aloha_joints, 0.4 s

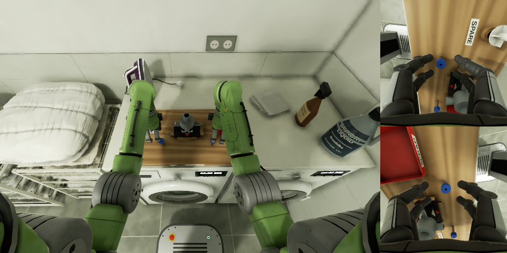R joints -10 -9 72 48 122 145 -40, 515 -125 112, 0 0 -100, -99 14 0, 56, tips 18 -36 147, 18 36 147, -18 36 147, -18 -36 147. L joints -5 -11 78 43 55 -142 -115, 515 158 113, 0 0 -100, 100 8 0, 40, tips 18 28 147, 18 -28 147, -18 -29 147, -18 29 147. Torso joints 803. Base. Head 0 54. Camera 106 0 745, 58 0 -81, 0 -100 0
[-0.089, -0.196, 1.356, 0.759, 0.965, -2.473, -2.012, 0.32, 0.018, 0.028, 0.147, 0.018, -0.028, 0.147, -0.018, -0.029, 0.147, -0.018, 0.029, 0.147, -0.167, -0.153, 1.260, 0.843, 2.133, 2.531, -0.706, 0.44, 0.018, -0.036, 0.147, 0.018, 0.036, 0.147, -0.018, 0.036, 0.147, -0.018, -0.036, 0.147, 0.803, 0.000, 0.000, 0.000, -0.001, 0.950]

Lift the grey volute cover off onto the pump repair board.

[-0.016, 0.240, 1.107, 0.529, 0.907, -2.396, -1.784, 0.19, 0.018, 0.020, 0.147, 0.018, -0.020, 0.147, -0.018, -0.020, 0.147, -0.018, 0.020, 0.147, -0.275, 0.122, 1.256, 0.607, 2.063, 2.613, -0.096, 0.57, 0.018, -0.044, 0.147, 0.018, 0.044, 0.147, -0.018, 0.044, 0.147, -0.018, -0.044, 0.147, 0.807, 0.000, 0.000, 0.000, -0.001, 0.950]
